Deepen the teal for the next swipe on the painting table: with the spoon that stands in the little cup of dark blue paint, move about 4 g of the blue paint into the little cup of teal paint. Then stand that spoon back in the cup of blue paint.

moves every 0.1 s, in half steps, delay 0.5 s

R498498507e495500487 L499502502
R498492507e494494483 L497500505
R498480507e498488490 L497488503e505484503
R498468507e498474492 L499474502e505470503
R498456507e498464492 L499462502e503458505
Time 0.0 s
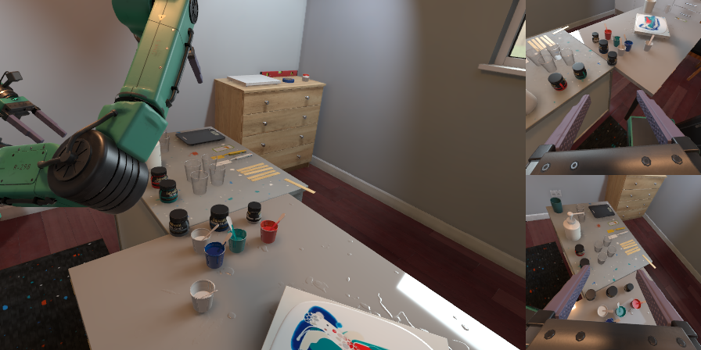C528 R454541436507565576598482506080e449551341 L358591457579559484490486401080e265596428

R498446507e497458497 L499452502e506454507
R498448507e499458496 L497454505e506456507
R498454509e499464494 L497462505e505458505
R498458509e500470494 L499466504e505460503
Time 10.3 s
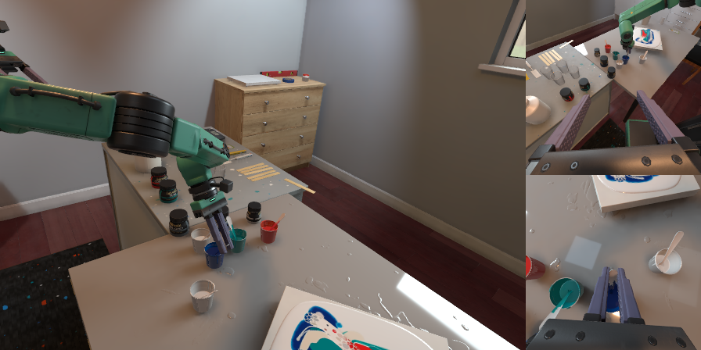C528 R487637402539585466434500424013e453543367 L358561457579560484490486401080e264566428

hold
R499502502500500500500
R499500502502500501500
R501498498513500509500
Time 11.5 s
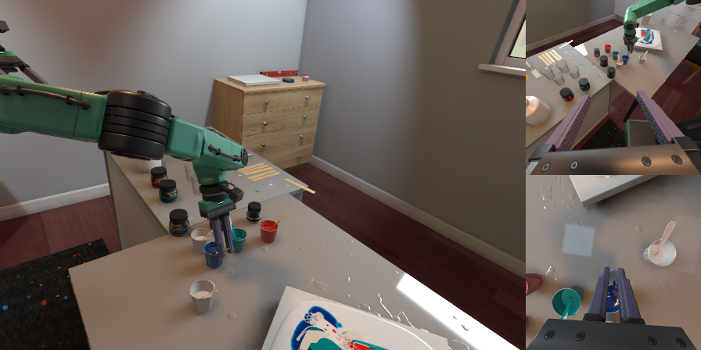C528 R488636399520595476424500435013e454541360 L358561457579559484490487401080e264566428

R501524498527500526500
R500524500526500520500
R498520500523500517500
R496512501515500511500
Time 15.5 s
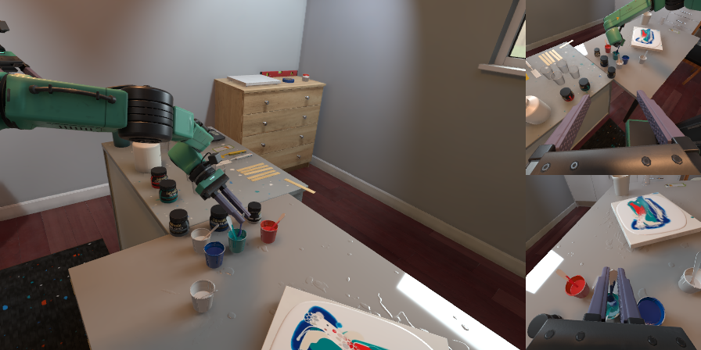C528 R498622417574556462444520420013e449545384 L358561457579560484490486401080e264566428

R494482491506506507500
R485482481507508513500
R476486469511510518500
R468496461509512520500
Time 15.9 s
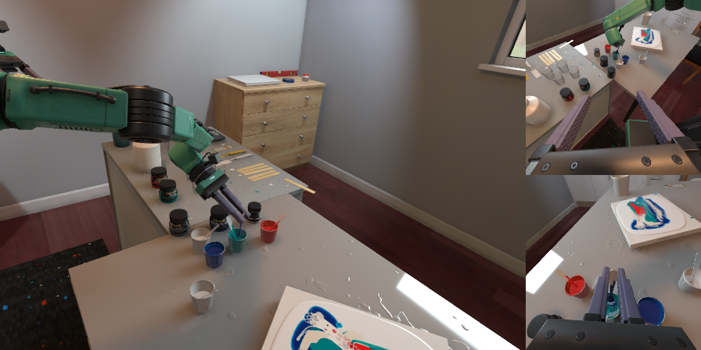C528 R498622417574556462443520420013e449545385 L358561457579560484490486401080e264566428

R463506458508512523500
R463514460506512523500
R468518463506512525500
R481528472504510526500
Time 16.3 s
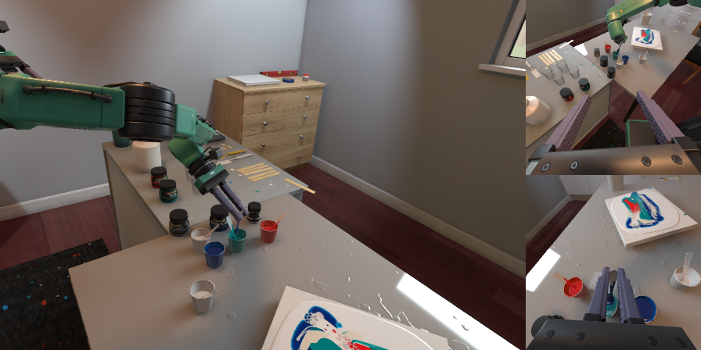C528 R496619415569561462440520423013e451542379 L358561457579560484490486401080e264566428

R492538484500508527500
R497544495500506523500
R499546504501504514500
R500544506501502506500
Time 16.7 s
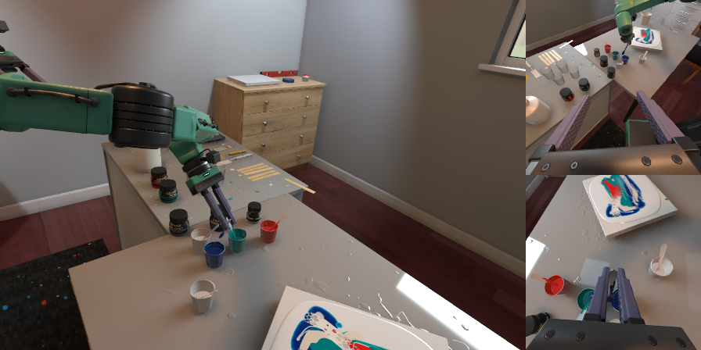C528 R489619405555575462431515430013e454540367 L358561457579559484490486401080e264566428

R497542505
R495536503500500500500
R495526503
R497514505
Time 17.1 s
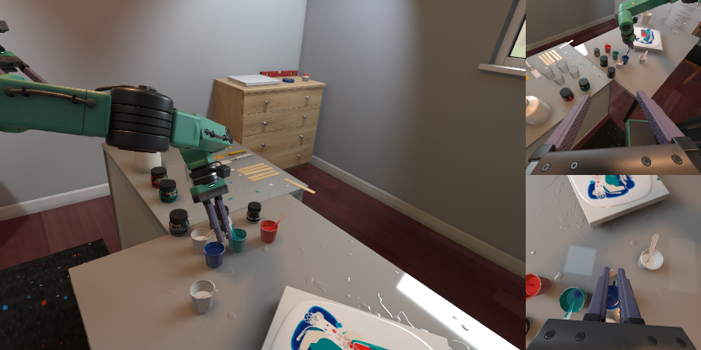C528 R486628400536584460424501435013e454540365 L358561457579560484490487401080e264566428

R499506502
hold
R499502502
hold
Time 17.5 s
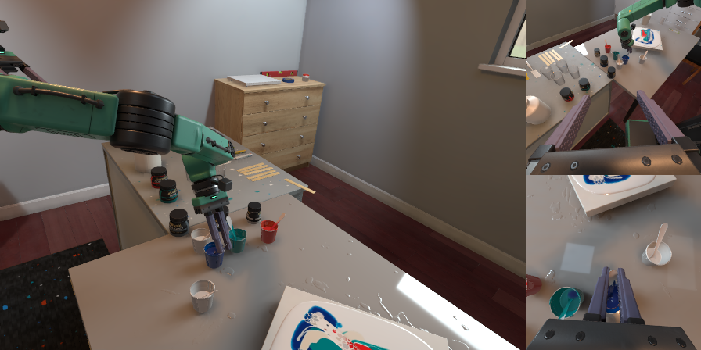C528 R486636401534585460424500435013e453543369 L358561457579560484490487401080e264566428

hold
hold
hold
hold
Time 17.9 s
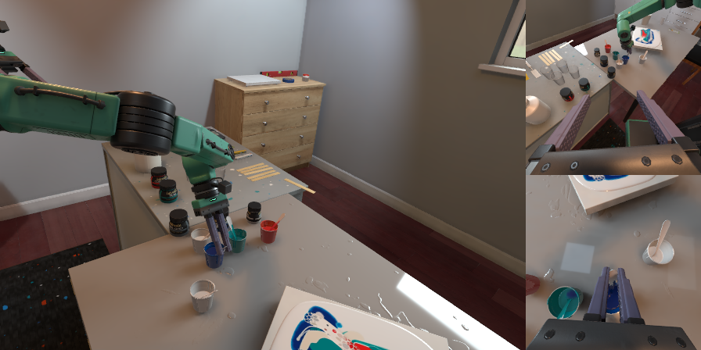C528 R486637401534585460424500435013e453544370 L358561457579560484490486401080e264566428

R503498497513500511500
R506496490524500521500
R507496488529500526500
R508496490529500526500
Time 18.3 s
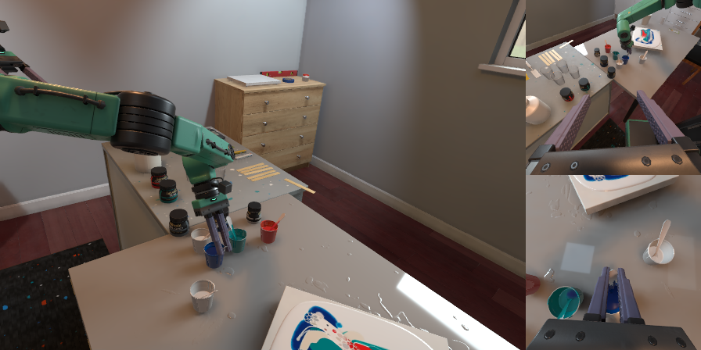C528 R486637401534585460424500435013e453544370 L358561457579560484490486401080e264566428

R509482494529500526500
R507470494529500524500
R504482493529500526500
R504502491529500526500
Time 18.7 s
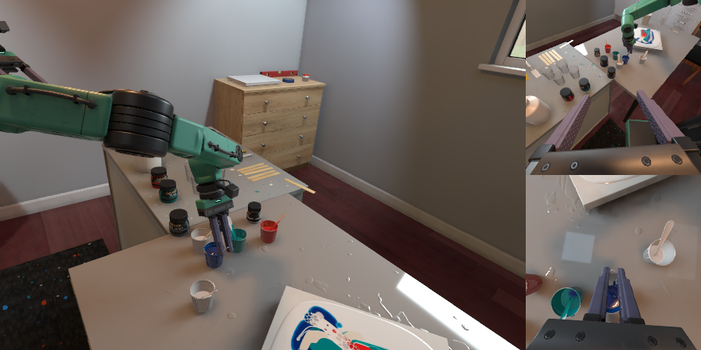C528 R487637400525592470424500435013e454542364 L358561457579559484490486401080e264566428

R502518493529500526500
R501524498529500524500
R500522500526500520500
R498520500521500517500
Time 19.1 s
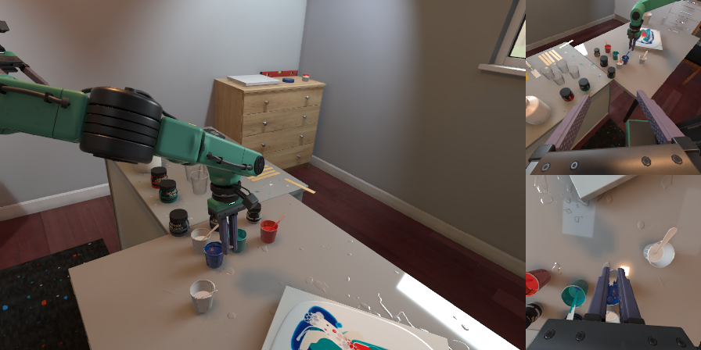C528 R489632398506599492424500435013e453538351 L358561457579560484490486401080e264566428

R497512503515500511500
R495504503510500506500
R495502503503502503500
R497500505500504502500
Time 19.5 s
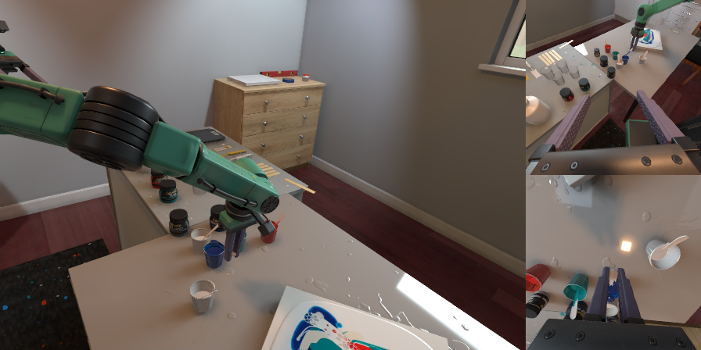C528 R490635396489599511424499435013e452538347 L358561457579560484490487401080e264566428

R502500510500512500500
R510498514500520500500
R517498520498526500500
R519498526498532500500
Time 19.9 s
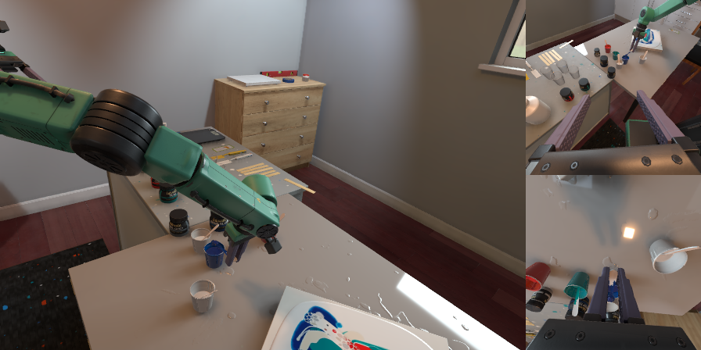C528 R491638395480595524424500435013e453539349 L358561457579560484490486401080e264566428

R519500526500534500500
R517498527500532498500
R514492521491524490500
R509484518484516484500
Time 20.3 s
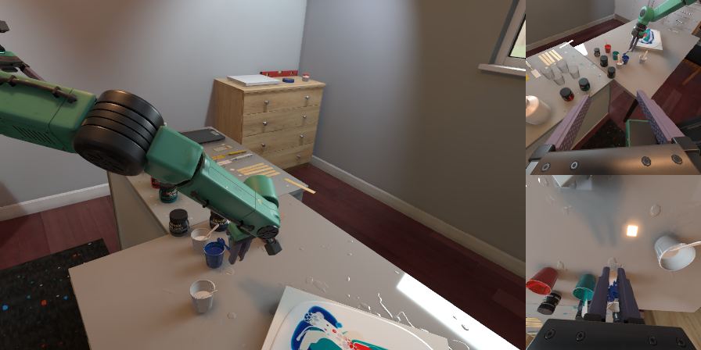C528 R494638397483595526417500444013e453540350 L358561457579560484490486401080e264566428

R501480512478508477500
R496480507475500473500
R497480505473496474500
R497480505473494474500
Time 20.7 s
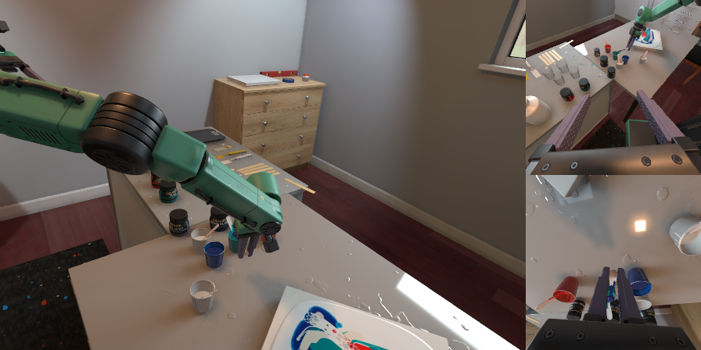C528 R498639402488595529407500464013e453541353 L358561457579560484490486401080e264566428

R496482507473492474500
R496484509471492474500
R497484511471492474500
R497484513473490474500
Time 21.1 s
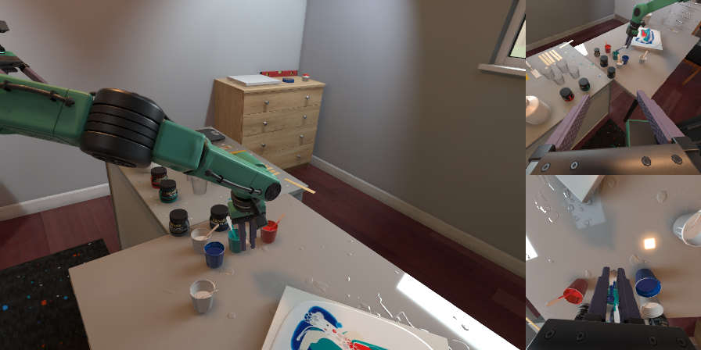C528 R500634405509599512406512469013e453539351 L358561457579560484490486401080e264566428

R495486514471488474500
R494488516471488476500
R494488518471486476500
R494490518472486478500
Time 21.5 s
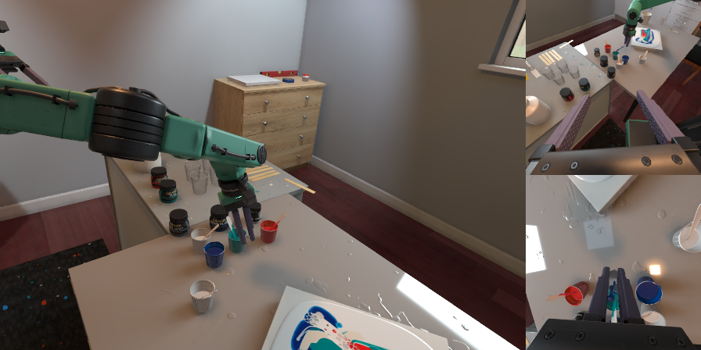C528 R500630406526597495411522461013e454539355 L358561457579560484490486401080e264566428

R494490518472486478500
R495490520470484479500
R493492522470484481500
R493492522471484483500
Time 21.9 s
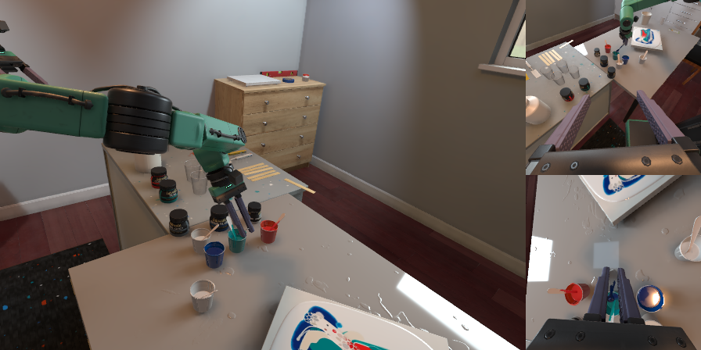C528 R500626409547585477421529446013e454540363 L358561457579560484490487401080e264566428

R493492522473484484500
R492494518478486487500
R497498511488492493500
hold
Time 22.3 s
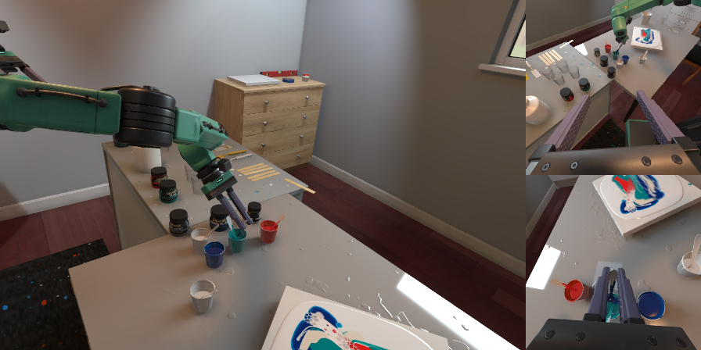C528 R499624413563570466433527431013e453542374 L358561457579560484490487401080e264566428

R499502502
hold
hold
R497500503
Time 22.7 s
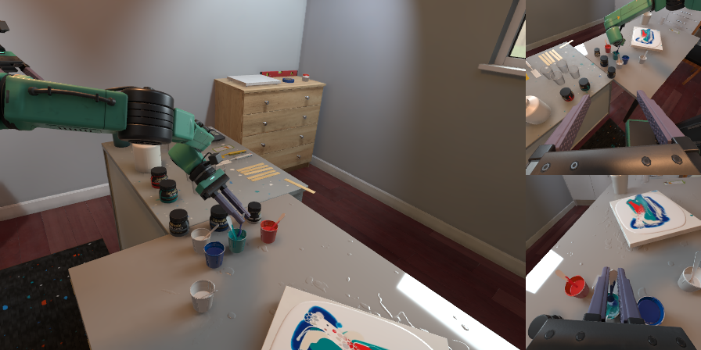C528 R498622417573557462443521421013e450545383 L358561457579560484490486401080e264566428

R498490499501502504500
R496482491504506507500
R486482479507510513500
R474486469511510518500
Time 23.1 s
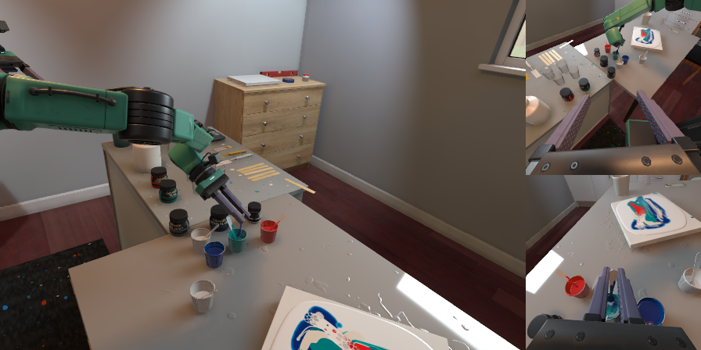C528 R498622417574556462444520420013e449545384 L358561457579560484490487401080e264566428

R468496461511512520500
R462506456507512521500
R463512458506512523500
R468518465506512525500
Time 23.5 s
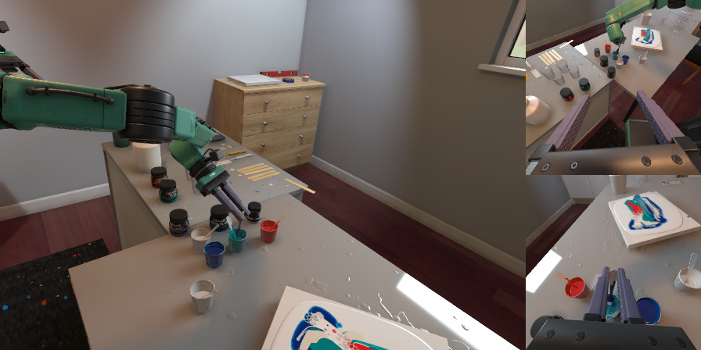C528 R497619415570560462441520422013e451544381 L358561457579560484490486401080e264566428

R479530474505510528500
R492540484500508527500
R499544494499506521500
R501544504501504514500
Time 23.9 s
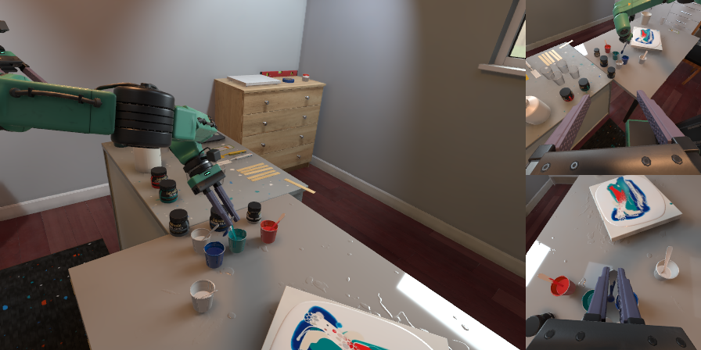C528 R491618407559571462433517428013e453541369 L358561457579560484490486401080e264566428

R498544507
R495542505500500502500
R495534505
R497526503e500500506
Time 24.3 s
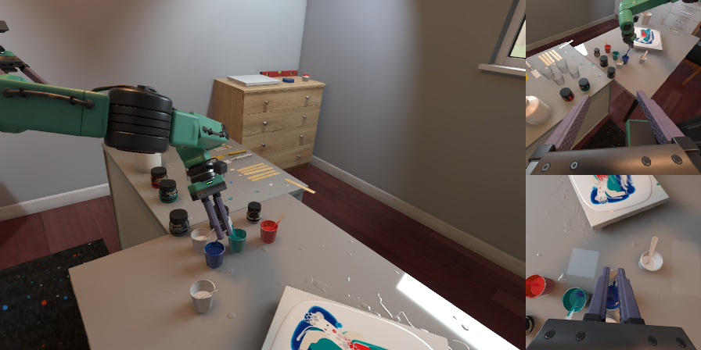C528 R486625400539583460425503434013e454540364 L358561457579560484490487401080e264566428

R497516503
hold
hold
R499502502
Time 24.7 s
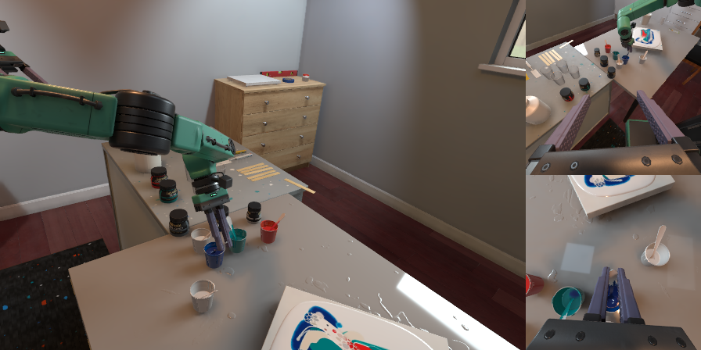C528 R486634401534585460424500435013e453543368 L358561457579560484490486401080e264566428

hold
hold
hold
hold
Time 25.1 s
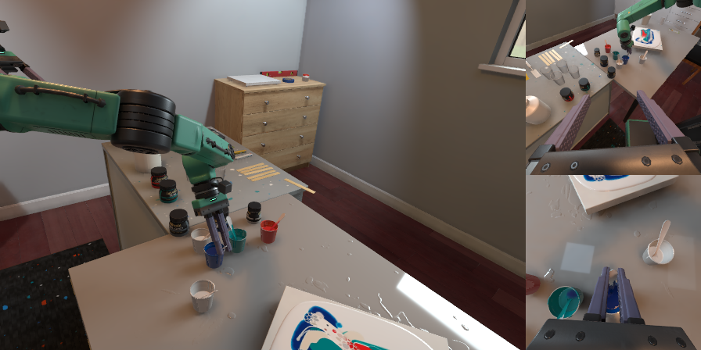C528 R486637401534585460424500435013e453543371 L358561457579560484490486401080e264566428

hold
R503498495513500511500
R506496490524500521500
R508496490529500526500
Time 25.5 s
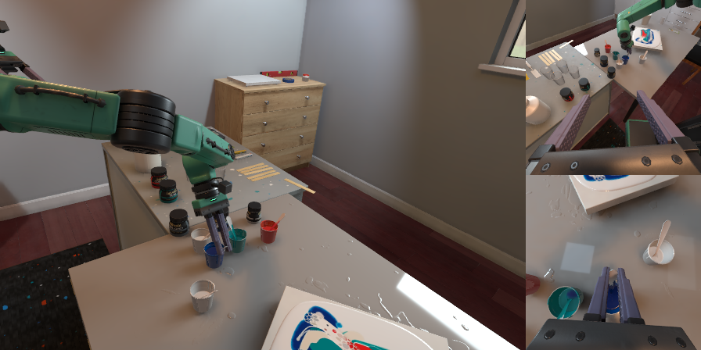C528 R486637401534585460424500435013e453543371 L358561457579560484490486401080e264566428

R508496490529500526500
R508482492529500524500
R507470494529500524500
R504482493529500526500
